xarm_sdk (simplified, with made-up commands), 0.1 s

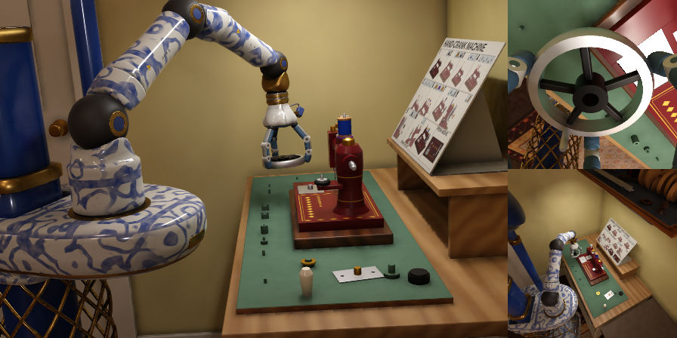R 211 550 130, 7 -4 -100, 67 -74 7, 109, tips 0 -64 147, 53 31 147, -55 31 146. Base. Camera 795 -926 482, -40 89 -23, 91 40 -7
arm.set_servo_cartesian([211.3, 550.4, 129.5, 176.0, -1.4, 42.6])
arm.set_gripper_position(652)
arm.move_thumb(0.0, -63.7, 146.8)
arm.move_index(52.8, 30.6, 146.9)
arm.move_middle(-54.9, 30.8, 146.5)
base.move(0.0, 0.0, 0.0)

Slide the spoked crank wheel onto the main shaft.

arm.set_servo_cartesian([217.2, 556.8, 123.8, 175.8, -0.9, 42.5])
arm.set_gripper_position(562)
arm.move_thumb(0.0, -33.9, 144.8)
arm.move_index(15.9, 8.6, 140.8)
arm.move_middle(-16.0, 7.6, 139.5)
base.move(3.0, -2.2, -0.3)
